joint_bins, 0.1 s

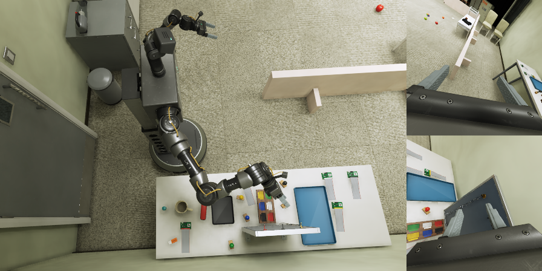R joints 75 69 -54 93 -80 -61 -100, 595 -674 479, 57 -68 -47, -8 -61 79, 52. L joints -24 33 56 135 -66 -18 -92, 396 485 329, 90 -11 -41, 0 -97 26, 110. Torso joints 873. Base. Camera 212 -705 1754, 2 31 -95, 99 -11 -2

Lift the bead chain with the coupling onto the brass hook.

128 128 128 128 128 128 128 185 128 128 128 128 128 128 128 255 128 128 128 128
